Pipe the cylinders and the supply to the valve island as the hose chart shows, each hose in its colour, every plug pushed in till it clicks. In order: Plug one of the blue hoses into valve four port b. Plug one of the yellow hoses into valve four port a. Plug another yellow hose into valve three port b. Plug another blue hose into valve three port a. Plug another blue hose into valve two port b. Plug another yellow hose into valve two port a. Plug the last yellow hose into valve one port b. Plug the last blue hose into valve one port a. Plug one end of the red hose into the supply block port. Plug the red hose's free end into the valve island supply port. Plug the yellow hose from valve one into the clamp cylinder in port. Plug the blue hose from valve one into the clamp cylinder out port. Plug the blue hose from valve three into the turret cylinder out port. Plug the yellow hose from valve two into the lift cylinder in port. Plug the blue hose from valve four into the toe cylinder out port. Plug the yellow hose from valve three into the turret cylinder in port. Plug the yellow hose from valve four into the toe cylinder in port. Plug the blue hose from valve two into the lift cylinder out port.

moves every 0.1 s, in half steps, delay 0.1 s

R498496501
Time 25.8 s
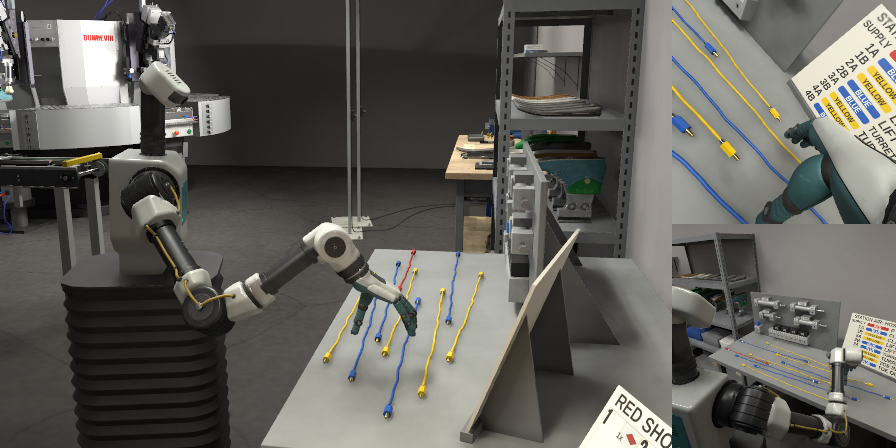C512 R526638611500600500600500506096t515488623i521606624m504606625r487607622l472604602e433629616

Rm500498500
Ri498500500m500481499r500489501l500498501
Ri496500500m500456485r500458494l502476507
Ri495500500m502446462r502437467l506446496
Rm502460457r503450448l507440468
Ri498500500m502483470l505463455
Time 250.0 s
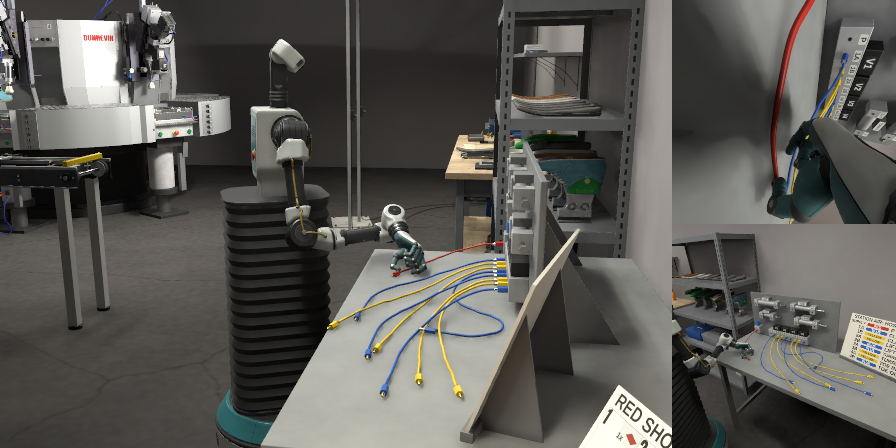C512 R555659780461562431589506455019t517523607i517571608m506544574r490541566l479539560e474635813

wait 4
R500492502
R500486502
R501476502
R500464502
R500454502
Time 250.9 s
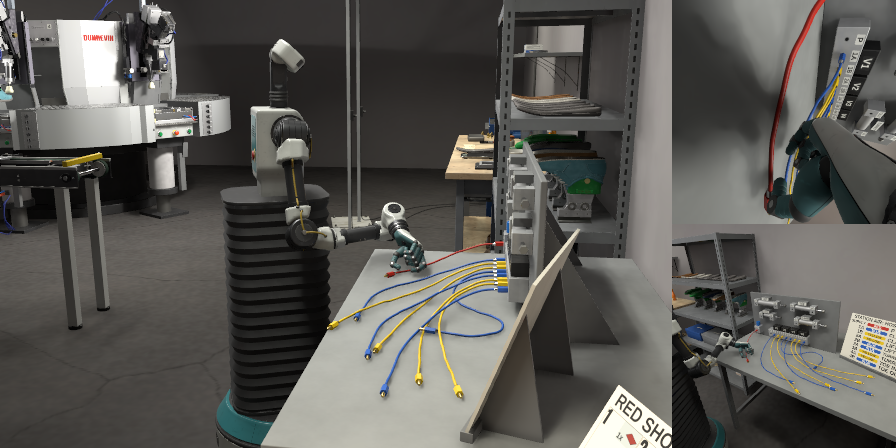C512 R555657780461562431589506455019t517523607i517571608m506544574r490541566l479539560e474635813

R500448502
R500458502
R500478502
R500492502
hold
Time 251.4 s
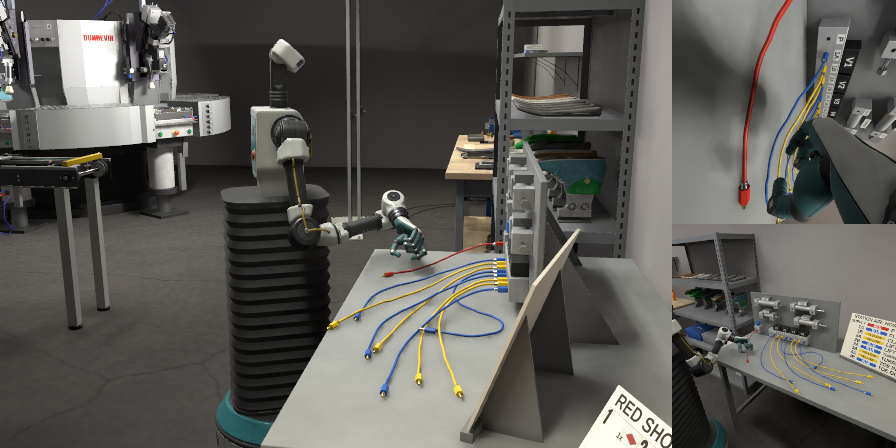C512 R555647780461562431589506455019t517523607i517571608m506544574r490541566l479539560e476633810

hold
R514494512500512500500t500502499i500498499
R530490522500524500500t501509498i502491497m500500498r500500498l500500498
R544494532498532500500t500503499i500497499m500500499r500500499l500500499
R544500532498532500500t501510497i501491497m500500498r500500498l500500498
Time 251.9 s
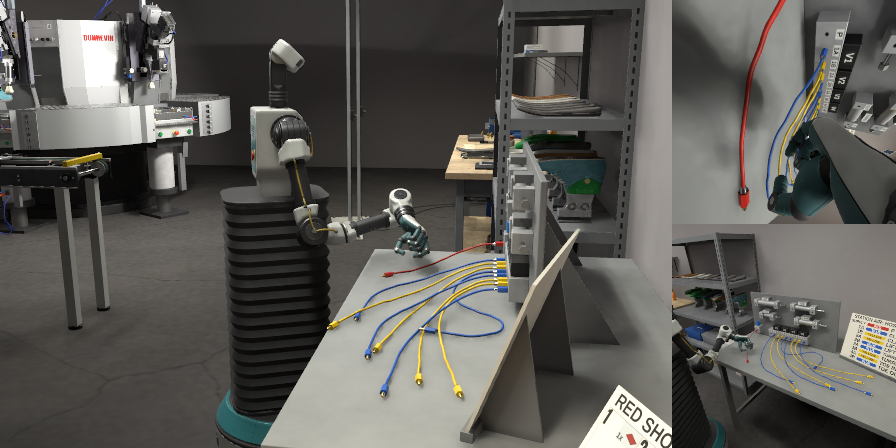C512 R559647783452562438582506443011t517528605i518565606m506544573r490541565l479539558e487635819

R530500522500522500500t500498501i500499501m500500501r500500501l500500501
R508498508t501505499i501493498m500500499r500500499l501500499
Rt500496502i499504502m500500502r500500501l500500501
Rr500500501
hold
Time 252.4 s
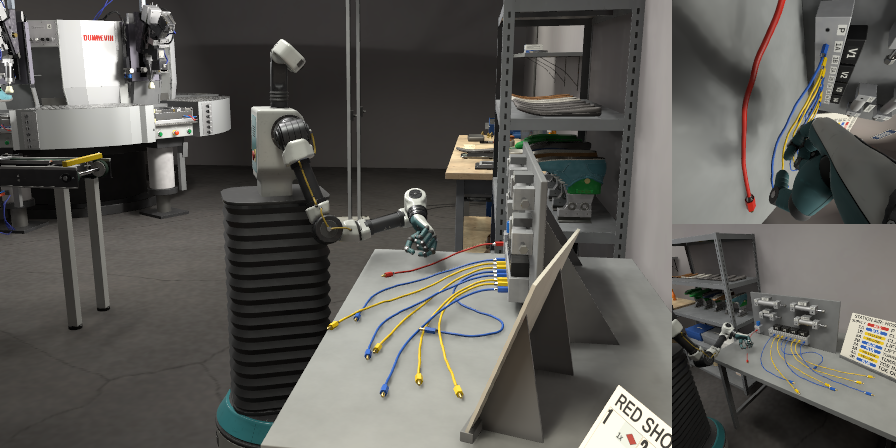C512 R563647786446562443576506435008t518530605i518563606m506543573r490540565l479539558e494634824

hold
B500502495
B502506481
B504512464
B506516450
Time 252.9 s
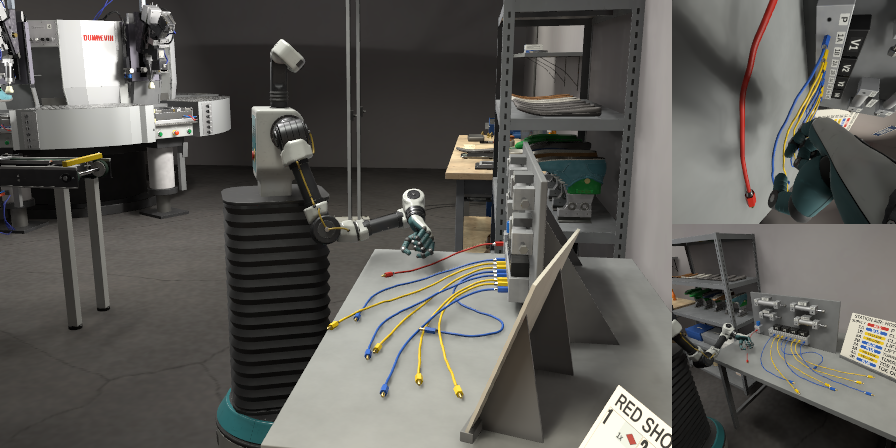C512 R557647782443562446572506431012t517528606i517566607m506544574r490540566l478539559e491634824

B506518444
B506517448
B504513461
B502506480
hold
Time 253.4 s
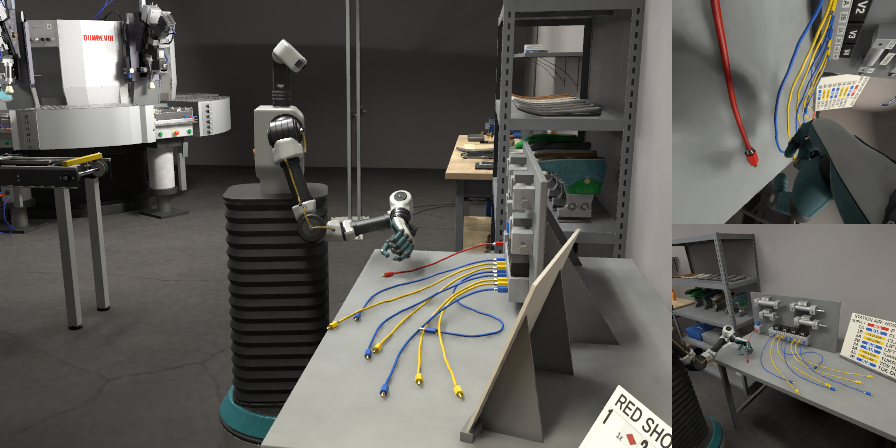C512 R541647776435562455561506421012t517528606i517566607m506544574r490540566l478539559e482634826

hold
hold
hold
R498516508
R497538505500502500500
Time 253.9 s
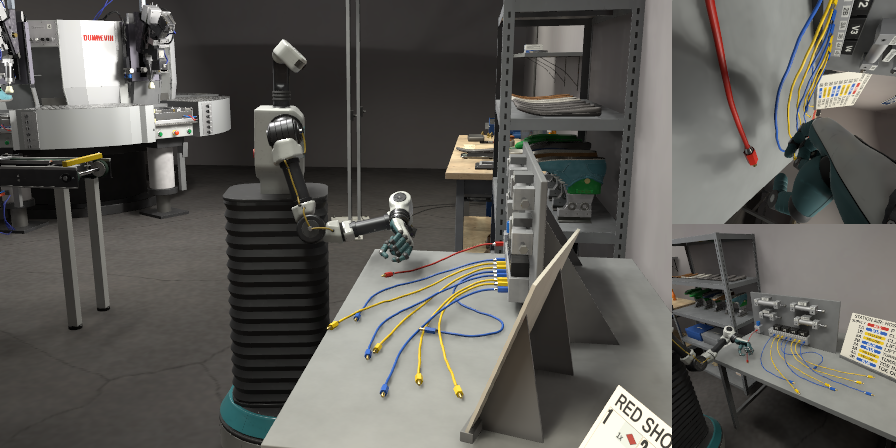C512 R541648775435562455561506421012t517528606i517566607m506544574r490540566l478539559e482634827

R495550503
R495546503500502500500
R497536503
R500526502
R500512502
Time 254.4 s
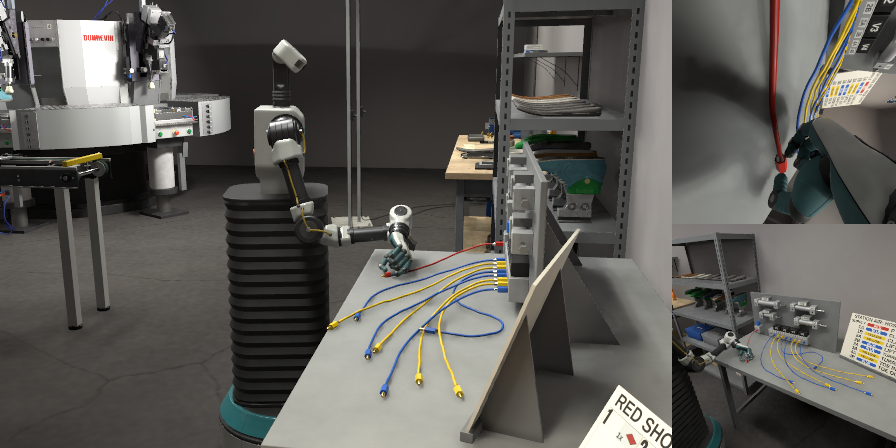C512 R541660776434561456559506420012t517528606i517566607m506544574r490540566l478539559e480635829

hold
Ri500501501
hold
Rt500505500i500496501
hold
Ri501495500
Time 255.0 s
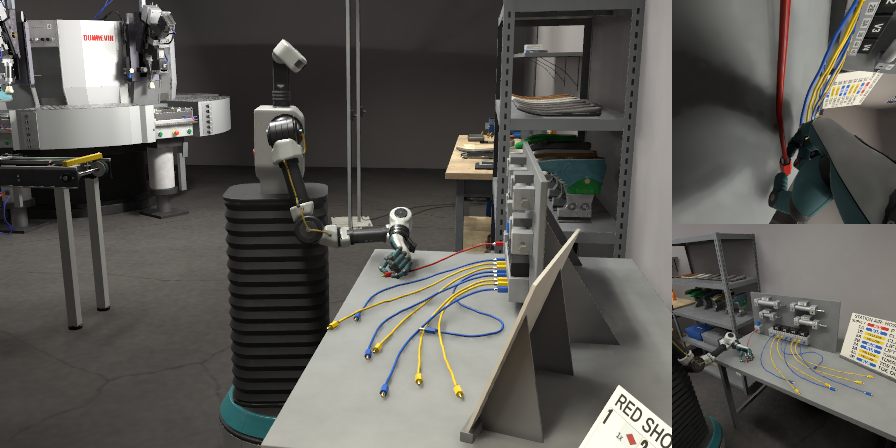C512 R541660776435562456560506420009t517530606i517565608m506544574r490540566l478539559e480635829

R498500501i501495500
Rt500501500i501495500
Rt500501500i500495500
Rt500501498i500497498l501500500
Rt501510494i502490494m500500497r500500498l501500498
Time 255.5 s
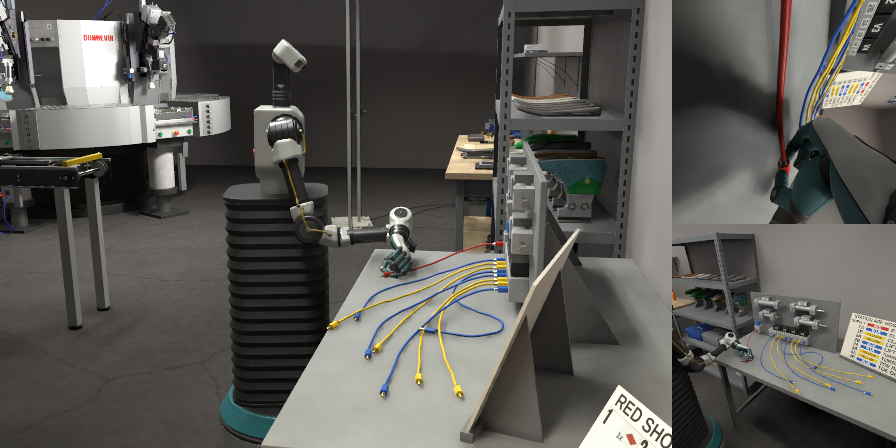C512 R541660776435562456560506420005t517532607i518560608m506544574r490540566l478539559e480635829

Rt502517490i503484489r500500497
Rt503519490i504482489m500500497l501500497
Rt502520489i503481489m500500497r500500497
Rm500500497r500500497l501500498
Rt502520488m500500497l500500498
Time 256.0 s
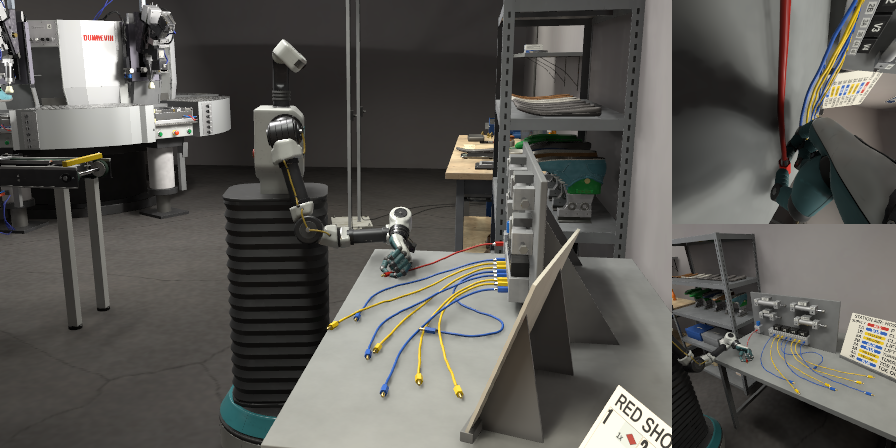C512 R540660776435562456559506420002t518534606i519559607m506544570r490540562l479539556e480635829

Rm500500497r500500497l500500498
hold
Rm500500497r500501497l500501498
hold
hold
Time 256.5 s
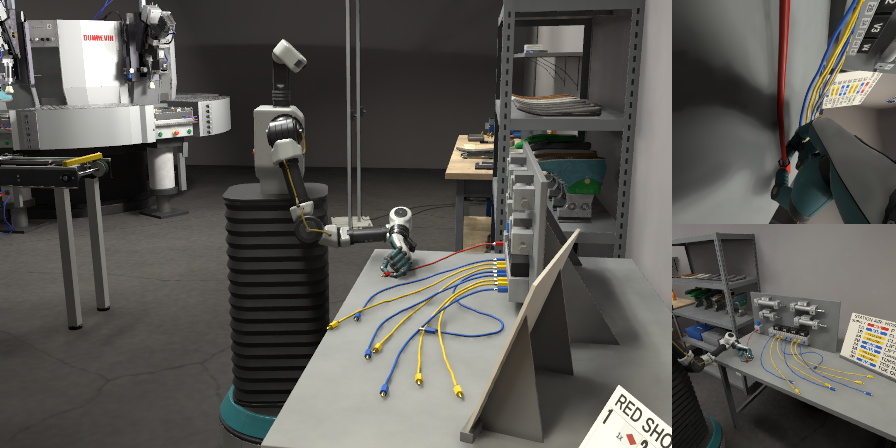C512 R541660776435562456559506420002t518534606i519559608m507544565r490541558l479540553e480635829

R498494501m500501498r500501498l500501499
R498488501
R500478502t502518488i503482488r500501499l500501499
R501470502500498502500t501514492i502486492m500501498r499501499l500501499
R510464502499490504500t501509494i501490494l500501499
